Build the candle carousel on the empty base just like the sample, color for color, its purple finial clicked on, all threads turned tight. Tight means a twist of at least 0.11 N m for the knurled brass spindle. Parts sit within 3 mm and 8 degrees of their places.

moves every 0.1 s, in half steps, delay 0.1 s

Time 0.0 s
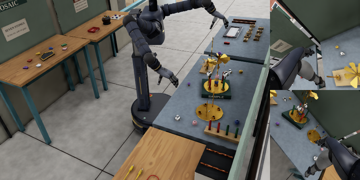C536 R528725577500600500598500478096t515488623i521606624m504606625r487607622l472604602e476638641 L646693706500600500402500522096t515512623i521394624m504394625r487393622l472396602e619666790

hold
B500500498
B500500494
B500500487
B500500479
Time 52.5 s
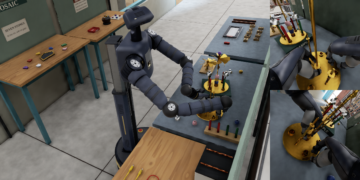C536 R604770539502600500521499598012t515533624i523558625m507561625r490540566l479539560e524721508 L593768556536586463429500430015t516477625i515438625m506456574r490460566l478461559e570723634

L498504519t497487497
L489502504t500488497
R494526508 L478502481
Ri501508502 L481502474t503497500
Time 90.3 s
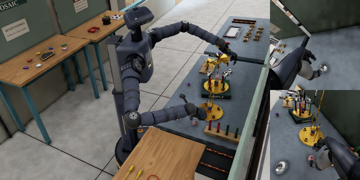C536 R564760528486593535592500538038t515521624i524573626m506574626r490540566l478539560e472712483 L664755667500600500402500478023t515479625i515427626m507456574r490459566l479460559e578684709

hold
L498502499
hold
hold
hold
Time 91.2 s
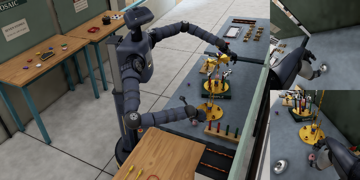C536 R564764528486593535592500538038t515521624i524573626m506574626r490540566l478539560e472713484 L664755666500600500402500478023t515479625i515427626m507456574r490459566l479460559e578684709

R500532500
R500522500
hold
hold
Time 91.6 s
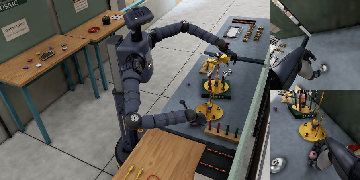C536 R564771528486593535592500538038t515521624i524573626m506573625r490540566l478539560e472716485 L664755666500600500402500478023t515479625i515427626m507456574r490459566l479460559e578684709

hold
Rt500505500i500493500m500495500
hold
Ri500493499m500495500
Rt500504500i500493499m500495500
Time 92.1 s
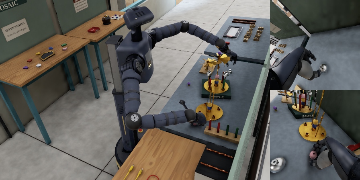C536 R564771528486593535592500538028t515525624i524567626m506569625r490540566l478539560e472716485 L664755666500600500402500478023t515479625i515427626m507456574r490459566l479460559e578684709

Rt500504500i500494500m500495500
Rt500501500i500498500m500495500
Rt500499500i499501500m500495500
Rt500501500i499499500m500499500
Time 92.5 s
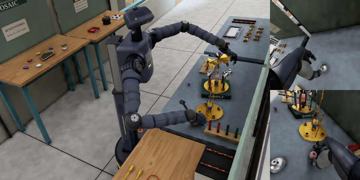C536 R564771528486593535592500538023t515526625i524563626m506564626r490540566l478539560e472716485 L664755666500600500402500478023t515479625i515427626m507456574r490459566l479460559e578684709

Rt501507499i499495499m500499499r500500499l500500499
Rt501512497i499493498m500497498r500500497l501500497
Rt501512497m500496498
Ri499493498r500500497l501501497
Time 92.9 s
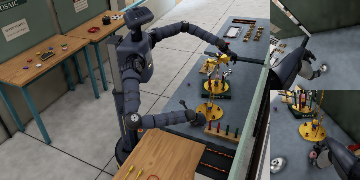C536 R564771528486593535592500538021t515527624i524563626m506563625r490540564l479539558e472716485 L664755666500600500402500478023t515479625i515427626m507456574r490459566l479460559e578684709

R500492500m500495498r500500497l501501497
R500478500r500500497
R504456506500504500500t501511497r500500497l500500498
R508434515500508500500t501512497i499492498r500500497l500500498
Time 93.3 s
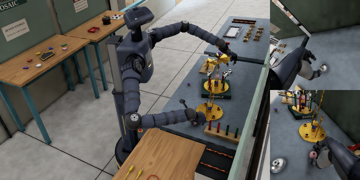C536 R564768528486593535593500538021t515527624i524563626m506563625r490540561l479540555e472716485 L664755666500600500402500478023t515479625i515427626m507456574r490459566l479460559e578684709

R519414525501512498500l500500498
R529402532498518499500r500501498l500501498
R538396536500522500500
R545394537500522500500
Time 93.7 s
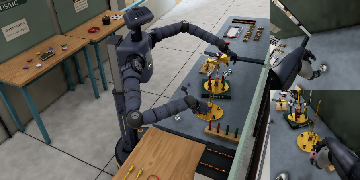C536 R569749533490593535596500527020t515527624i524562626m506563625r490540558l479540552e475712483 L664755666500600500402500478023t515479625i515427626m507456574r490459566l479460559e578684709

R547396537500522500500r500501499l500501499
R546398539500522500500
R547398540502522501500
R547398540502522501500t502512497r499501499
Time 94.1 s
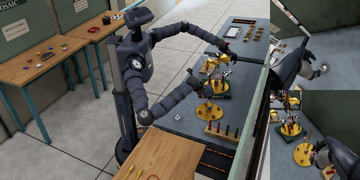C536 R579726541496593537599500511020t515527624i524562626m506563625r490541557l478541551e489711484 L664755666500600500402500478023t515479625i515427626m507456574r490459566l479460559e578684709

R547404540500522500500e592468521
R547412542500520500500
R541432539500518500500
R530460530500512500500
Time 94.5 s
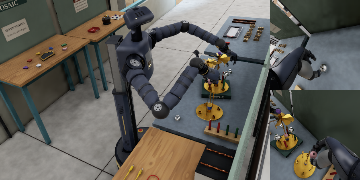C536 R590706550502593537600500496020t515527624i524562626m506563625r490542556l478542551e509705489 L664755666500600500402500478023t515479625i515427626m507456574r490459566l479460559e578684709

R518490517501508498500
R506522505
R500530500
R498518499
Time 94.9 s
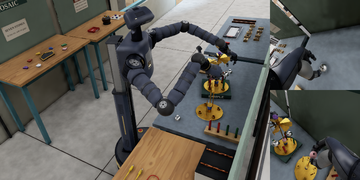C536 R593707553504593537600500491020t515527624i524562626m506563625r490542556l478542551e515704492 L664755666500600500402500478023t515479625i515427626m507456574r490459566l479460559e578684709

hold
hold
hold
R500508500
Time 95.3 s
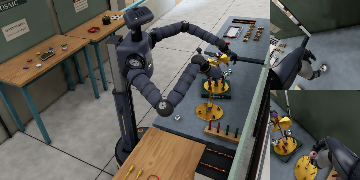C536 R593708554504593537600500491020t515527624i524562626m506563625r490542556l478542551e515705492 L664755666500600500402500478023t515479625i515427626m507456574r490459566l479460559e578684709

R500516500
R499518502
R499514502
R500514500
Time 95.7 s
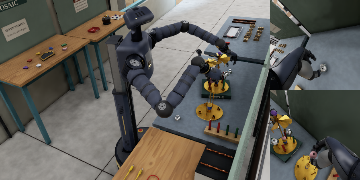C536 R593710554504593537600500491020t515527624i524562626m506563625r490542556l478542551e514706492 L664755666500600500402500478023t515479625i515427626m507456574r490459566l479460559e578684709

R500516500
R500526500
R500538500
R500556500
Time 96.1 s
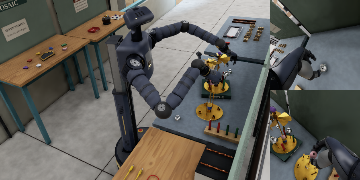C536 R594715554504593537600500491020t515527624i524562626m506563625r490542556l478542551e512708492 L664755666500600500402500478023t515479625i515427626m507456574r490459566l479460559e578684709

R498572499
R498582499
R500582500
R499582502
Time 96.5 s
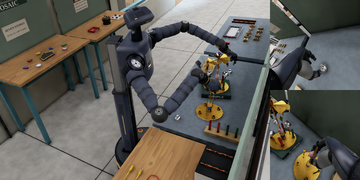C536 R593731554504593537600500491020t515527624i524562626m506563625r490542556l478542551e507715492 L664755666500600500402500478023t515479625i515427626m507456574r490459566l479460559e578684709

R500580500t503512497i498492497m500496499r500501500
R498568499
R497554501
R500538500
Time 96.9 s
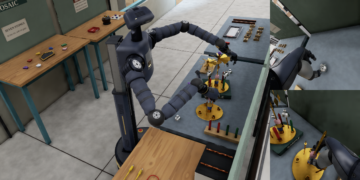C536 R593747554504593537600500491021t516528624i523563626m506563625r490543556l478542551e502721493 L664755666500600500402500478023t515479625i515427626m507456574r490459566l479460559e578684709

R499524502
R499510502
hold
hold
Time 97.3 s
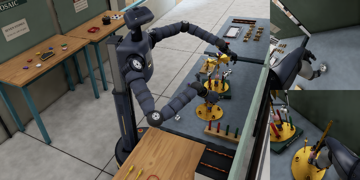C536 R593751554504593537600500491021t516527624i523563625m506563625r490543556l478542551e501724494 L664755666500600500402500478023t515479625i515427626m507456574r490459566l479460559e578684709

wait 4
Rt500506499i500496499m500498499
Rt500499500i500499500m500499500
R499498502500502500500t500498500i500502500m500502500
Rt501497500i499503500m500503500
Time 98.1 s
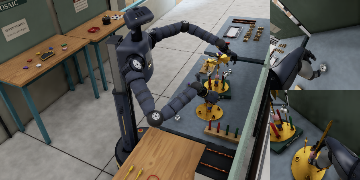C536 R593751554504593537600500490023t515526624i524563626m506564625r490543556l478542551e501724494 L664755666500600500402500478023t515479625i515427626m507456574r490459566l479460559e578684709

R499500502500502500500t501497500i500504500m500504500
R498498499t500494500i500508500m500508500r500499502l500499501
R498488499t499497500r500499504l500499504
R501476498500502500500r500499503l500499503e507484494
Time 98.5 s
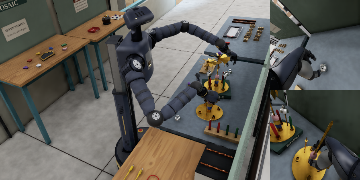C536 R593751554504593537599500489034t516521624i523570626m506570625r490542557l478541552e501724494 L664755666500600500402500478023t515479625i515427626m507456574r490459566l479460559e578684709

R502462496m500501500r500499506l501499505
R505454489497504501500r500499505
R513460473495512502500r500499505l501499504
R521472455492522503500r500500502l500500502
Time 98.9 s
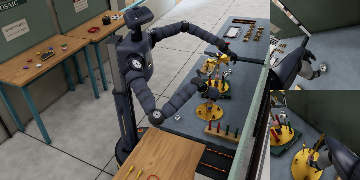C536 R594743552505593536599500486037t515521624i523573626m506573625r490541564l479540557e503720493 L664755666500600500402500478023t515479625i515427626m507456574r490459566l479460559e578683709

R529482434487530505500r500500501
R533490420484534506500r500500501l500500501
R531498415485536504500
R527504411485536504500
